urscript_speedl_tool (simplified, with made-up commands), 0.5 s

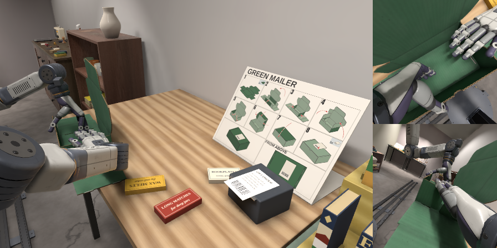R -333 482 712, -44 83 35, -43 -53 73, 28, tips 55 104 74, 27 143 97, 4 150 106, -18 145 97, -40 121 86. L -444 450 843, -29 84 -46, -81 -47 -35, 89, tips 17 10 123, 20 -94 127, 4 -95 126, -12 -93 122, -28 -96 106. Base. Camera 1293, 0 44 90, 100 0 0

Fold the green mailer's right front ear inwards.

right: speedl(in_tool([0.000, 0.000, 0.000, 0.00, 0.00, 0.00]), a=5)
right: rq_move(179)
right: set_thumb([-0.003, -0.001, 0.000])
right: set_index([0.000, 0.000, 0.000])
right: set_middle([0.000, 0.000, 0.000])
right: set_ring([0.000, 0.000, 0.000])
right: set_little([0.000, 0.000, 0.000])
left: speedl(in_tool([0.022, 0.065, -0.107, 0.01, -0.01, 0.02]), a=5)
left: rq_move(53)
left: set_thumb([0.000, -0.008, 0.001])
left: set_index([0.002, 0.005, 0.002])
left: set_middle([0.000, 0.003, 0.000])
left: set_ring([0.000, 0.000, 0.000])
left: set_little([0.000, 0.000, 0.002])
set_base([0.000, 0.000, 0.000])
